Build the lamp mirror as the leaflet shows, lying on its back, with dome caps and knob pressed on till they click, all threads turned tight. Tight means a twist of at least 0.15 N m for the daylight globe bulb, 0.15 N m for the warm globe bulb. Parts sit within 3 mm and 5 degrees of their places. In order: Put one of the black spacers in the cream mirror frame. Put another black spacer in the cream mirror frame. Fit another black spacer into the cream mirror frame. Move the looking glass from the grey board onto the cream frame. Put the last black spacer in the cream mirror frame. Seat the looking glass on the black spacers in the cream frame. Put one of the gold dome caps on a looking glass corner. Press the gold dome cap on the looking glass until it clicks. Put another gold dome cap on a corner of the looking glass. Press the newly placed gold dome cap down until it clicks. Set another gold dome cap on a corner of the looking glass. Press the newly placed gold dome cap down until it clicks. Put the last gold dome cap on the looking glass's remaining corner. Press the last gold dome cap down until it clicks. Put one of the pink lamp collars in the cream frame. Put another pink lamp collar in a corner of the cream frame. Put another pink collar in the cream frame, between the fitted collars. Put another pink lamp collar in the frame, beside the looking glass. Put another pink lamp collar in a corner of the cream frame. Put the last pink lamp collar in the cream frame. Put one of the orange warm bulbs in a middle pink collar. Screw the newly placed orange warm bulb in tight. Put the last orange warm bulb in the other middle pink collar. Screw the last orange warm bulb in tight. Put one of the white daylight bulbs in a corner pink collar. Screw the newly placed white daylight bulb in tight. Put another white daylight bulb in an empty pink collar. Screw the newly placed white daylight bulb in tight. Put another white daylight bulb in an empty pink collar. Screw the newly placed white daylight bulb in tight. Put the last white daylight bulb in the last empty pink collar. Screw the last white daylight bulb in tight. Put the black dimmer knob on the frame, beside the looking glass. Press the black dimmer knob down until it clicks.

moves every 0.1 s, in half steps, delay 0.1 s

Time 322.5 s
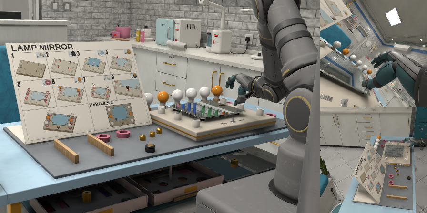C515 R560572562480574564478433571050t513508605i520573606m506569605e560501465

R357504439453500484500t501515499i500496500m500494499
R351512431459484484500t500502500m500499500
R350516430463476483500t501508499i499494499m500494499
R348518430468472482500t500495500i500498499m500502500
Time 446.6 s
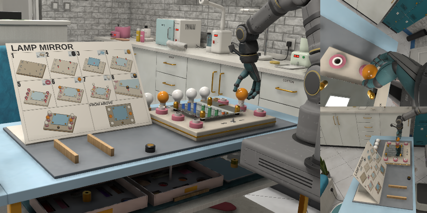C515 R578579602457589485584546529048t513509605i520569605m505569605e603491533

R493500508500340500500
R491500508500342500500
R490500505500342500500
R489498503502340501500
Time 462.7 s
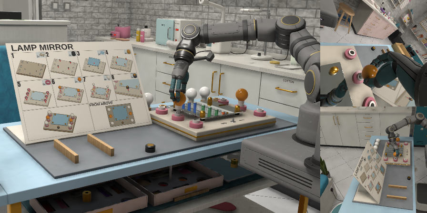C515 R518576560500600501456501410037t513514604i520563606m505563605e601521563

hold
hold
R500502500500526500500
R500500500500554500500
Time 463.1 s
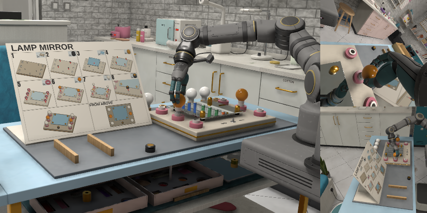C515 R518577560500600500456500410037t512513604i520563606m505563605e601522563

R500500500500590500500
R500500500500614500500
R500500500500630500500
R500502500500638500500
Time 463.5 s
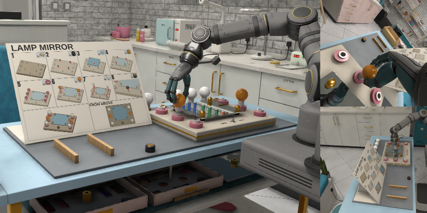C515 R518577560501600501420501440037t512513604i520562606m506562605e609514560

R500504500498640499500
R502504501500638500500
R502504501500624500500t504518497m499494498
R504502501502610501500e433438353
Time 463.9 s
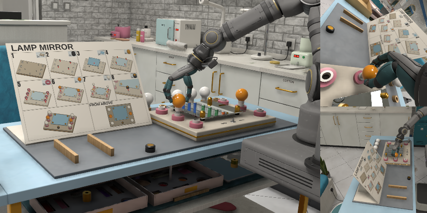C515 R518577560502600499401502511037t510513604i520562605m505563605e610495541

R502502501501596502500
R502500501499592502500
R502500501500592500500
R502500501500598500500
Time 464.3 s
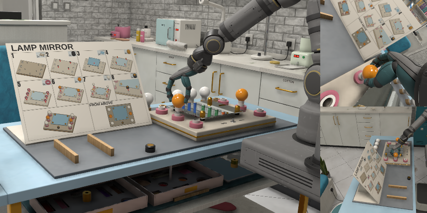C515 R518577560500600498421501561037t511514604i520563605m504564605e600487520

R501500502502610499500
R499502502504624499500
R499502502502634499500
R500502500502640499500
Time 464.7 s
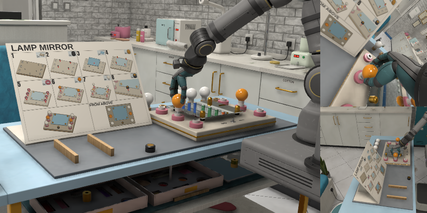C515 R518577560499600498469502595037t512515604i520564606m504564605e594488517

R502502501502640499500
R502502501501636496500
R502502501501602496500
hold
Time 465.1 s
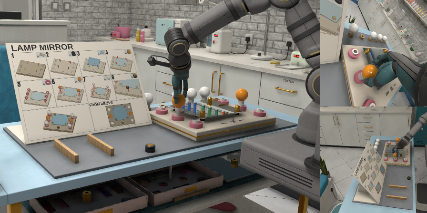C515 R518577560498600500543501590037t512514604i520563606m504564605e581494521

hold
R501502498501508498500
hold
R500500500
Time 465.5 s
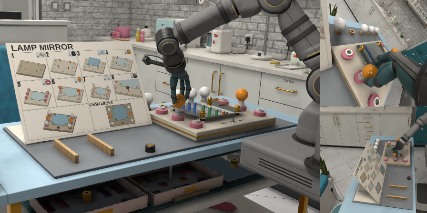C515 R518577560499600500558500582037t513515604i520564606m504564605e576498522

hold
R501500502500500500500
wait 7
R502500501498496499500t501512498i499492498m500494499
R502502501496486499500t500504500i500497500m500498500
R501502502494450500500t500499500i500501500m500501500
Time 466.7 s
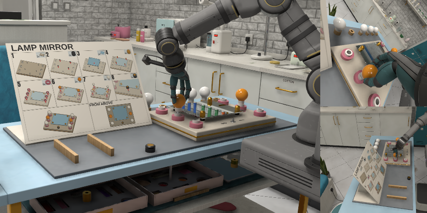C515 R518577560499600500558500581037t513514604i520563606m504563605e576498522

R499502502489410503500t500499500i500502500
R499502502486378504500t500499500i500502500m500502500
R499502502482362503500t500498500i500502500m500503500
R499500502484358499500t499496500i500505500m500504500
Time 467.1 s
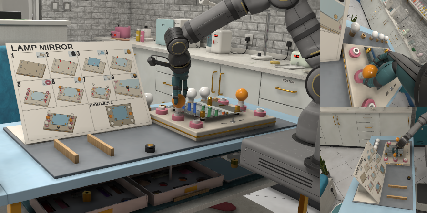C515 R518578560499600495524505597041t513512605i520566606m504566605e583493521

R498498501484356497500i500504500m501504500
R498498501485358494500t500498500
R495496503486358492500m501501500
R495498503489358488500
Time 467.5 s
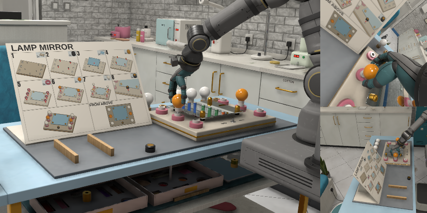C515 R518578559509599487449515585049t513509605i520570606m505570605e593489520

R493498502491356489500e527530593
R494498500491356487500i500499500
R497496497494356486500
R497496495498356485500
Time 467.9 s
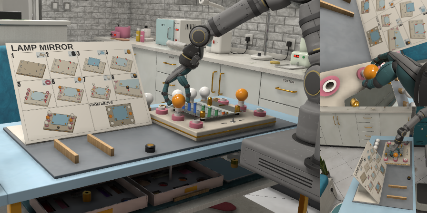C515 R518578559524597496406525524049t513509605i520570606m505570605e597492532

R500498494501356484500
R502498494505356485500
R504500495508356486500
R506500493512358489500
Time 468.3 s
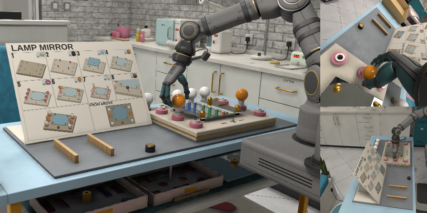C515 R517578559528594517419533451049t513509605i520569606m505570605e596501546

R508500494515358492500
R510500495516358494500
R511500499516358496500e490520514
R511500499513356500500
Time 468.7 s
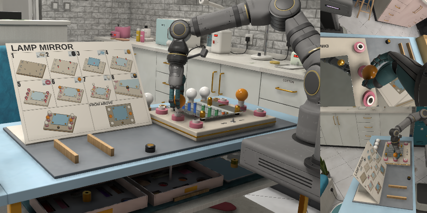C515 R518578559509591540478541412049t513509605i520569606m505570605e591507550

R512500503506356500500
R511500505502356501500
R508498507500364500500
R507500506500402500500
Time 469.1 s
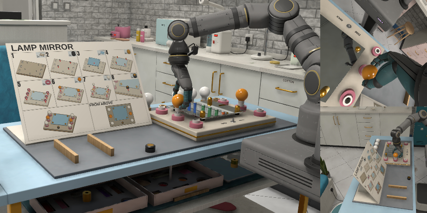C515 R518578559476589539546546424049t513509605i520569606m505570605e591510552

R503498503500444500500
R501500502
hold
hold
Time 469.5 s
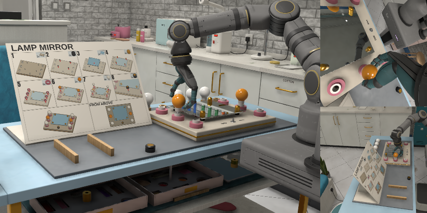C515 R518578559462589525574546451049t513509605i520569606m505570605e592511554

hold
R502498501500502500500t500505500i500496500m500495500
R502498501500504500500
R502498501500506500500t500505500i500495500
R500500500500508500500t500504500i500495500m500495500
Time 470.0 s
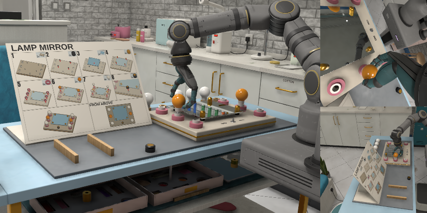C515 R519578559462589526574546451043t513512605i520567606m505567605e592511554

R500500500500510500500t500499500i500494500m500495500
R501500498500522500500i500494500
R497500497500560500500i500499500m500495501e497498497
R493498496500604500500t500506499i499497499m500499499
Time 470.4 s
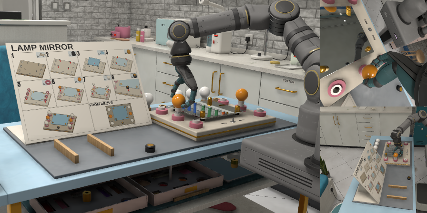C515 R519578559464589528571546447038t513511605i520562606m505562605e592510553

R489498495500638500500t501513498i499494498m500496498
R488498497500654500500t501519497i499490498m500493497
R488500499500660500500m500492498
R489498501499662502500t502518497i499489498m499491498
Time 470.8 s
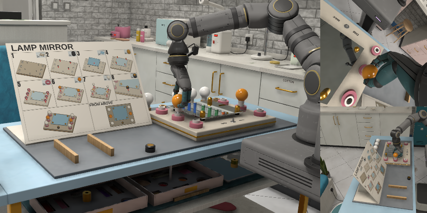C515 R518578559487589544526546415035t512514604i520561605m506561605e590509551

R489498503499662502500t503518497e501476475
R490498505499662502500e504474474
R491498508500662500500
R495498511500662500500
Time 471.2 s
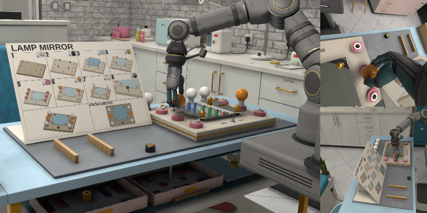C515 R517578559526589538450546426034t511513604i521560605m505560605e590505547

R497498512500662500500
R500498513499662502500
R502498513501662502500t505519496
R505498512502662501500
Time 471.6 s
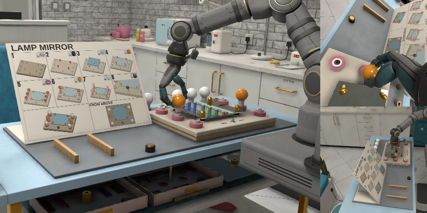C515 R517578560546589504412546492034t511514604i521560606m505560605e590500541

R507498511500660500500
R510500509500660500500
R511500505500662500500
R513500504501662498500e491488468
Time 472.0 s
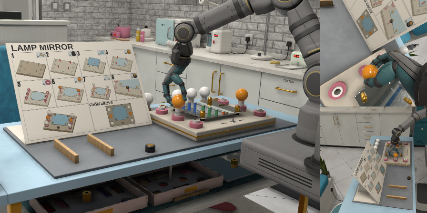C515 R517578561532589467438546563034t511514604i521560606m505560605e588496534

R512498501501662498500e490492472
R513500498501662498500e488494478
R512500495501662498500e485498479
R512500493501662498500
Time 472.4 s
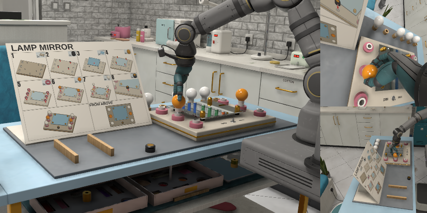C515 R518578561494589454510547588034t512514604i521560606m505561605e587494529

R509500490501662498500
R508500488501660498500t505518496i498489497
R506500487501660498500
R503500488500652500500
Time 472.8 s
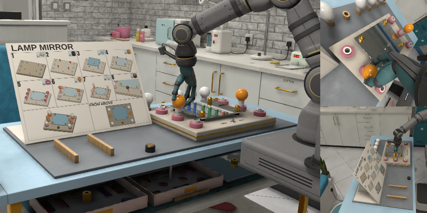C515 R519578560461589475575546548034t512514604i521561606m505561605e584494526

R502498492498612499500
R501498496498566499500
R501498498
hold
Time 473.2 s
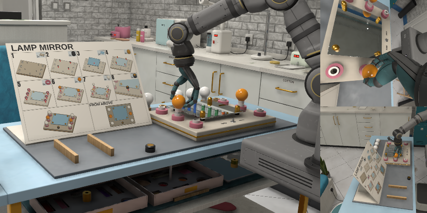C515 R519578560454589506588546490034t513514604i520561605m505561605e582495525

hold
hold
R502498501500496500500t501509499i499494499m500496499
R501498502500486500500t499500500i500499500m500499500
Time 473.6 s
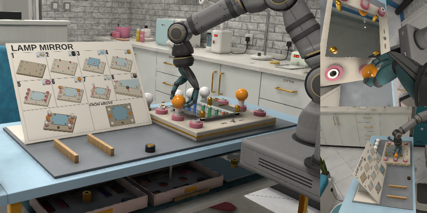C515 R519578559455589507588546487034t514514604i520561605m505561605e581495525

R501498504500448500500t500499500i500501500m500501500
R500500508500406500500t500499500i500502500m500502500
R499500512500370500500t500498500i500502500m500502500
R496500513500354500500t500497500i500502500m500502500
